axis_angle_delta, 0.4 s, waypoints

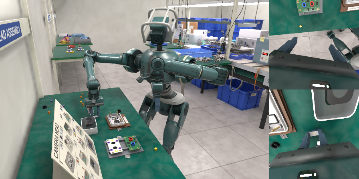R 481 -184 818, 0 0 -100, 88 -48 0, 28. L 440 238 1006, 1 1 -100, -80 -60 -1, 110. Base. Camera 1231 717 1434, -74 -57 -36, -61 79 0

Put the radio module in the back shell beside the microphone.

right position: -3.6 7.3 6.1; rotation: -0.90 0.04 -0.43 7.2; gripper: 2.6
base: 0.0 0.0 0.0
